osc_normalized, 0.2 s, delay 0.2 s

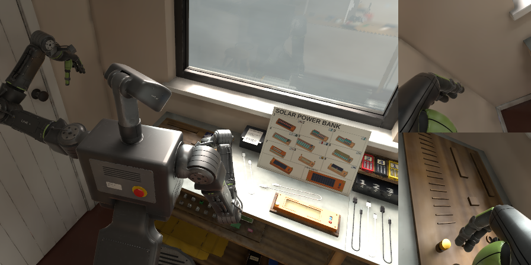R 413 -155 58, 2 2 -100, 79 61 3, 23, tips 14 28 125, 24 65 126, 7 65 125, -10 40 66, -21 40 59. L 402 447 394, 0 0 -100, -100 0 0, 96, tips 15 12 123, 21 -106 124, 4 -106 125, -13 -107 122, -28 -104 102. Base. Camera -596 -346 1006, 77 17 -62, 24 -97 3

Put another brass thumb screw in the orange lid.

[-0.007, 0.085, -0.056, 0.000, 0.000, 0.000, 0.52, 0.000, 0.000, 0.000, 0.000, 0.000, 0.000, 0.000, 0.000, 0.000, 0.000, 0.000, 0.000, 0.000, 0.000, 0.000, 0.000, 0.000, 0.000, 0.000, 0.000, 0.000, -1.00, 0.000, 0.000, 0.000, 0.000, 0.000, 0.000, 0.000, 0.000, 0.000, 0.000, 0.000, 0.000, 0.000, 0.000, 0.000, 0.000, 0.000, 0.000]
